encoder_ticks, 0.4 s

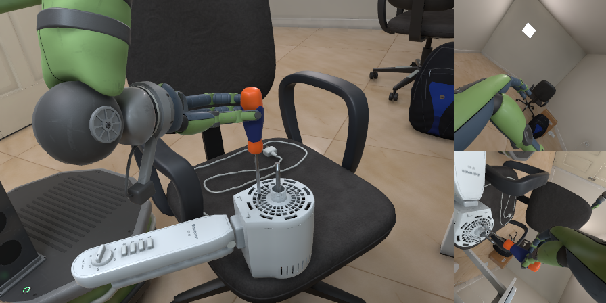R joints 105 65 -24 82 -100 -104 -87, -16 -758 769, 76 -63 -18, 59 77 -24, 21, tips 25 49 144, 21 87 145, 4 83 147. L joints -21 51 0 139 -4 -82 56, 532 -86 1014, 38 -88 -27, -92 -36 -12, 118, tips 15 27 141, 23 -110 144, 6 -110 144. Torso joints 522. Camera -432 -980 987, 72 47 -52, 50 -86 -10
3237,2789,1780,2980,906,865,1055,21,25,49,144,21,87,145,4,83,147,1810,2629,2052,3630,2002,1110,2683,118,15,27,141,23,-110,144,6,-110,144,522

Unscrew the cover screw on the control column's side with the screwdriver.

3230,2754,1782,3056,939,895,1032,6,27,85,132,23,65,143,6,68,143,1811,2628,2051,3631,2001,1110,2683,118,15,27,141,23,-110,144,6,-110,144,522
